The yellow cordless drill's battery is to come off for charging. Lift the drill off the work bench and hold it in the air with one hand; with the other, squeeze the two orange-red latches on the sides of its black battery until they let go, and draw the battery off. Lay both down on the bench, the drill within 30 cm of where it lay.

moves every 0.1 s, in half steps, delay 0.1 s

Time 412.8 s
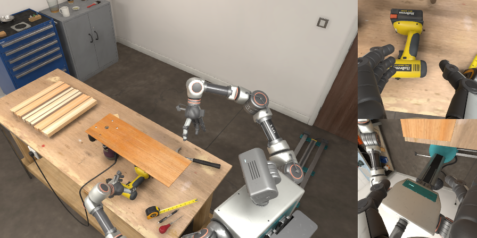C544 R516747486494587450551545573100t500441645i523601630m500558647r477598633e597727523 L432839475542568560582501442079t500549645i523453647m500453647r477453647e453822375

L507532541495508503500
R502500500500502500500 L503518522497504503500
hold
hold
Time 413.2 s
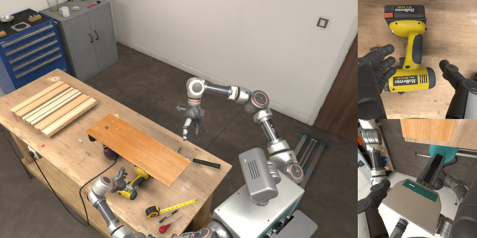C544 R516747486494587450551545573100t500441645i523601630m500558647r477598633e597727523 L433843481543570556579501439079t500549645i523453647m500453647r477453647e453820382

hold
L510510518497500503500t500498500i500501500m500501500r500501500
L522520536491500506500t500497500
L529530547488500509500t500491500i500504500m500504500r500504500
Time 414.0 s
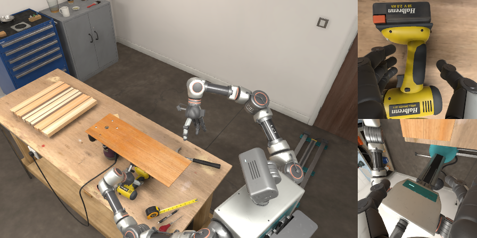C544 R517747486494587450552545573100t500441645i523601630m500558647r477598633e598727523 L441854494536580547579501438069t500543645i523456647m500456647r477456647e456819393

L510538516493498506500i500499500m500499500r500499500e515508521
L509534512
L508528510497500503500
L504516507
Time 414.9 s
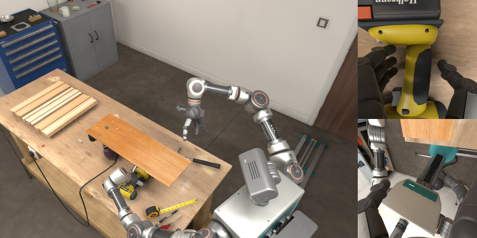C544 R516747486494587450551545573100t500441645i523601630m500558647r477598633e597727523 L442862497533583544579501439072t500546645i523456646m500456647r477456647e459820397

Lt500495500i500505500m500505500r500505500
R500500500 Lt500495500i500505500m500505500r500505500
Lt500495500i500505500m500505500r500505500
Lt500495500i500505500m500505500r500505500
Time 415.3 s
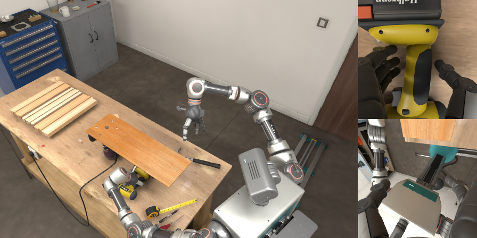C544 R516747486494587450552545573100t500441645i523601630m500558647r477598633e597727523 L442862497533584544580501439061t500540645i523458646m500462647r477462647e459820397

Lt500495500i500505500m500505500r500505500
Lt500495500i500505500m500505500r500505500
Lt500495500i500505500m500505500r500505500
Lt500495500i500505500m500505500r500505500
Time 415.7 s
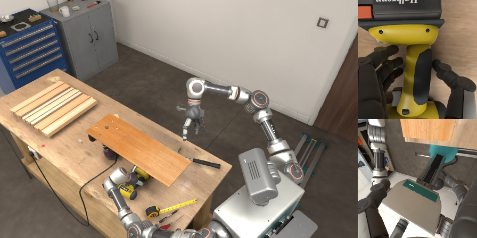C544 R516747486494587450552545573100t500441645i523601630m500558647r477598633e597727523 L442862497533584544580501439050t500535645i523460646m500467647r477467647e459820397

Lt500495500i500505500m500505500r500505500
Lt500495500i500505500m500501500r500505500
Lt500495500i500505500r500505500
Lt500499500i500505500r500505500
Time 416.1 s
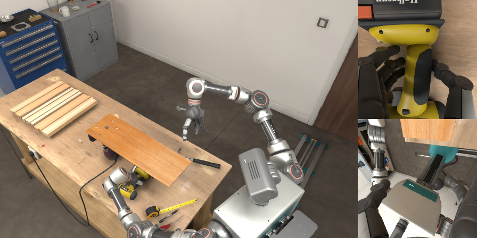C544 R516747486494587450552545573100t500441645i523601630m500558647r477598633e597727523 L442862497533584544580501439041t500530645i523462646m500471647r477473647e459820397

Lt500501500r500505500
Lt500501500i500505500r500501500
Li500505500
Li500505500
Li500505500
Li500505500
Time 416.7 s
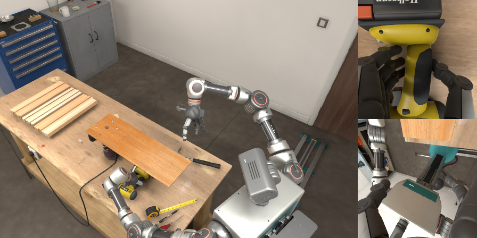C544 R516747486494587450552545573100t500441645i523601630m500558647r477598633e597727523 L442862497533584544580501439042t500530645i523466647m500470647r477476647e459820397

Li500505500
Li500505500
Li500505500
Li500505500
Li500506500
hold
Li500506500
Li500506500
hold
Li500507500
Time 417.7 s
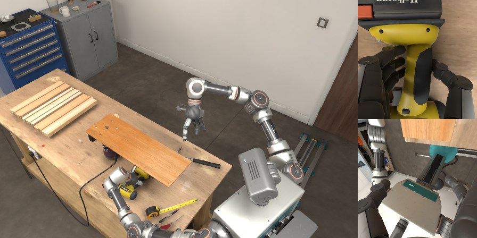C544 R516747486494587450552545573100t500441645i523601630m500558647r477598633e597727523 L442862497533584544580501439042t500530645i523472647m500470647r477476647e459820397

hold
Li500507499
Lt500498500i500503499r500502500
Lt500487497i500508498m500507499r500507498
Lt500477492i500514496m500513497r500513496
Lt500470487i500519494m500516495r500516494
Lt500472488r500515495
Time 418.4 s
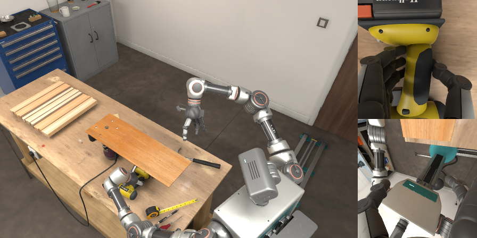C544 R516747486494587450552545573100t500441645i523601630m500558647r477598633e597727523 L442862497533584544580501439037t500527645i523474647m500472647r477479646e459820397

Lt500471488i500519494m500517495r500515495
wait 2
L502490500505500497500
L497484497513500493500
L492474494522498489500
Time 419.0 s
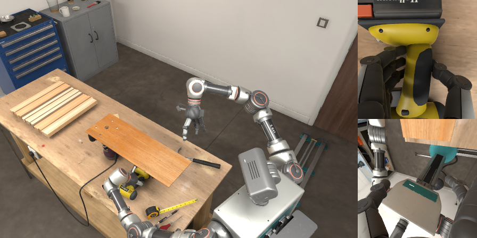C544 R516747486494586450552545573100t500441645i523601630m500558647r477598633e597727523 L442862497535581547580500440037t500527644i523474647m500472646r477480646e460822396

L490462490527494484500
L485460487529492481500
L483460487529490481500
L479458486528486479500
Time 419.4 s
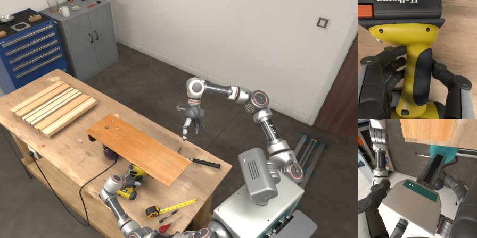C544 R516747486494587450552545573100t500441645i523601630m500558647r477598633e597727523 L440856496542566562583501444037t500527644i523474647m500472646r477480646e460825391

L478458484528486479500
L476460483526486480500
L475458479524486478500
L470454474521484477500
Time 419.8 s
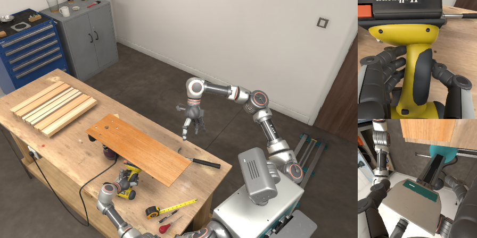C544 R516747486494586450552545573100t500441645i523601630m500558647r477598633e597727523 L434848493544544578588496453037t500527644i523475646m500472646r477479647e463831385

L466450469519484475500
L465442454519486477500e511516477
L466434440518488480500e509518467
L472432428516490482500e503514456
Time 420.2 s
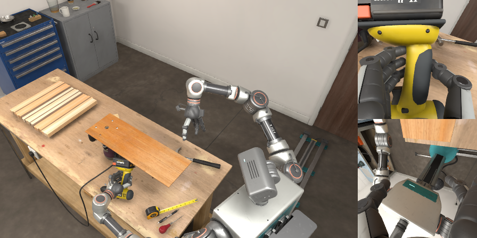C544 R516747486494586450552545573100t500441645i523601630m500558647r477598633e597727523 L426837485541522588591485461037t500526644i523474646m500472647r477479647e465835381

L481430422513492485500
L501428422511496487500
L526430424508500492500
L550436429505504497500
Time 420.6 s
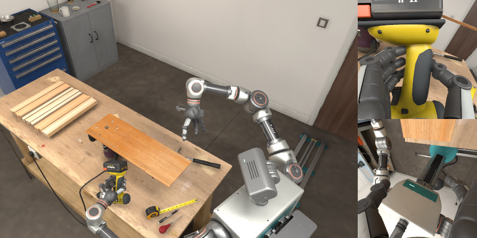C544 R516747486494586450552545573100t500441645i523601630m500558647r477598633e597727523 L423823468538508592590476464037t500526644i523474646m500472647r477479647e467838370

L566440436504506501500
L572442439503506503500
L575442440502506502500t500473489i500519496r500517494e527516449
L572444439502506502500
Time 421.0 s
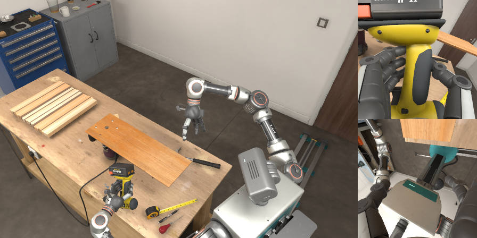C544 R516747486494586450552545573100t500441645i523601630m500558647r477598633e597727523 L437811454541504591589476461037t500526644i523474646m500472647r477479647e472843356

L573446441503508503500
L573446441503508503500
R501500496 L575446442503506503500
R486506485 L583450449502506502500
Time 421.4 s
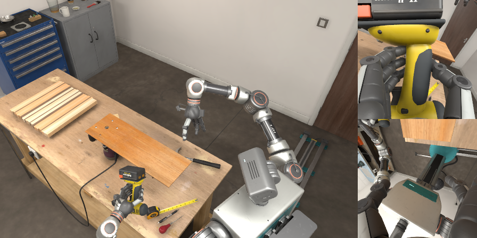C544 R516747486494586450552545573100t500441645i523601630m500558647r477598633e597727523 L453800441545503589587477457037t500526644i523474646m500472647r477479647e478845345

R469512472 L589454458502506502500
R455516463 L593462469
R445518457r500502498 L598468480
R443520455 L602474489
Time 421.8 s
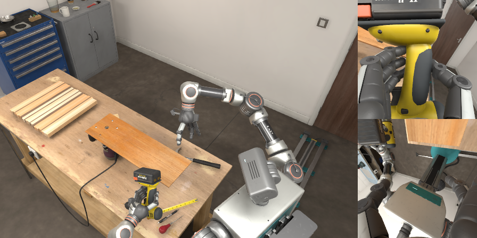C544 R506751478494586450552545573100t500441645i523601630m500558647r477598633e587728519 L476791432547502588586477455037t500526644i523474646m500472647r477479647e487848335

R445520455r500505496 L604480497
R447518455500500502500e449502464 L601484504501502504500
R447518456e453502463 L594486506
R458514466 L568490503500502502500
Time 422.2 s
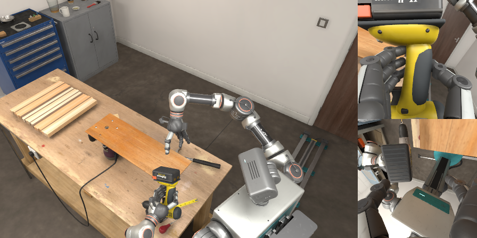C544 R493755468495587450551545573100t500441645i523601630m500558647r477601631e575729511 L498788432548502588586478454037t500526644i523474646m500472647r477479647e493851333

R470510476r500502498 L543492501
R485504487 L521494501
L507496503500500502500
Rr500502498
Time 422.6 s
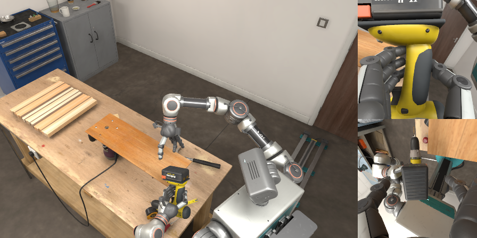C544 R488757465494587450551545573100t500441645i523601630m500558647r477601631e571730508 L503787432548501588585477453037t500526644i523474647m500472647r477479647e495851333

hold
R504500499r500503497 L502494500501500504500
hold
R503502495503502503500t500501500m500499500r500502498 L502494498499500504500
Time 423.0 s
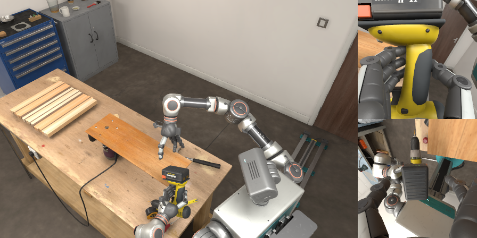C544 R489757465494587450551545573100t500441645i523601630m500558647r477601631e571730508 L503787432548501588586478453037t500526644i523474646m500472647r477479647e495852333

R504508491506506507500t500508501i500500499m500488501r500501499
R506516482511510514500t500502500i500501499m500498500r500502498 Li500518496r500517493
R507524476518514518500t500506500m500492500r500502498
R508526472521518522500t500515500i500499500m500479499r500499500
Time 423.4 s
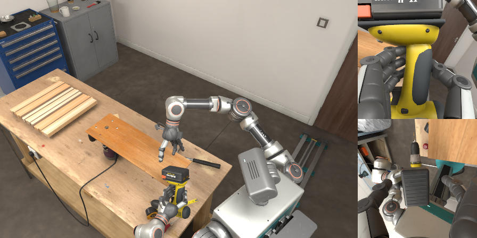C544 R489760463485589457552544573090t500444645i523599632m500552647r477600632e575728510 L503787432548501588586478453037t500526644i523474647m500472647r477479647e495851333

R508530470520518524500t500499500i500503497m500500499r500503497
R508532470519518522500m500509499r500503498
R508532470521518522500i500507494r500506495
R508532470519516520500i500504496m500507500r500504496
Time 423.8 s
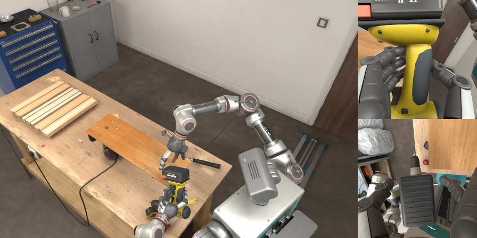C544 R490767457464590475555542572086t500446646i523599633m500550647r477599632e583722512 L503787432548501588586478453037t500526644i523474647m500472647r477479647e495851333

R508534470514512515500i500504496e512464479
R506532474509508512500i500501499r500501499e503470479
R503530479507506511500
R503520485506504507500
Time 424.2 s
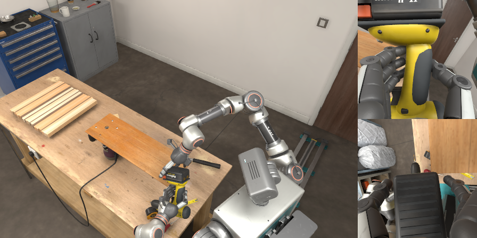C544 R490775450451586488556542572093t500444645i523603629m500555647r477603629e585713506 L503787432548501588586478453037t500526644i523474647m500472647r477479647e495851333

R505508493
hold
hold
Rt500506500m500495500
Rt500511500m500489500
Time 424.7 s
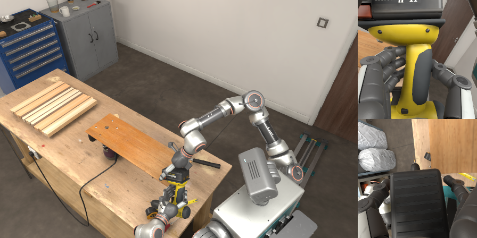C544 R490776450450586489556541572091t500445645i523603629m500554647r477603629e585712505 L503787432548501588586478453037t500526644i523474647m500472647r477479647e495851333

Rt500511500m500488500 Li500517496r500518492
Rm500488500
Rt500498500m500488500
Rt500492499m500493500
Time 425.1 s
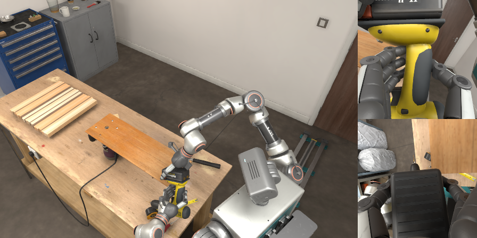C544 R490776449450586489556541572071t500453645i523603629m500542647r477603629e585712505 L503787432548501588586478453037t500526644i523474647m500472647r477479647e495851333

Rt500507500i500497502m500485498r500498502
Rt500521498i500494505m500468492r500494505
Rt500532495i500494505m500457484r500494505
Rt500529495i500494505r500494505
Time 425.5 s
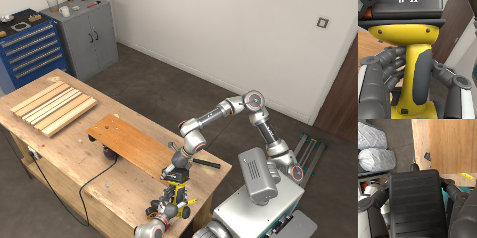C544 R490777450450586489556541572063t500454645i523598633m500535646r477598633e585712505 L503787432548501588586478453037t500526644i523474646m500472647r477479647e496851333

Rt500533493i500494505m500454481r500494505 L502496502
Ri500493505r500494505
Ri500493504r500494505
Rt500531493i500494504
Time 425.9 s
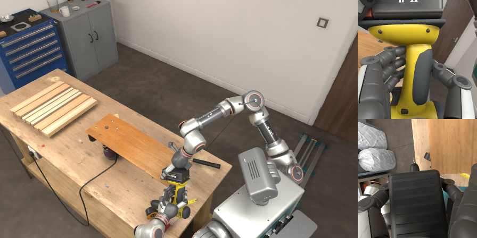C544 R490777450450586489556541572063t500456645i523590639m500536646r477592638e585712505 L503787432548501588586478453037t500526644i523474646m500472647r477479647e496851333

Ri500493504
R498500500500502502500i500493504 L502496500499502504500
R492502502503504505500i500496502 L502496500502502508500
R488504503506506509500i500497502 L502494500504504507500
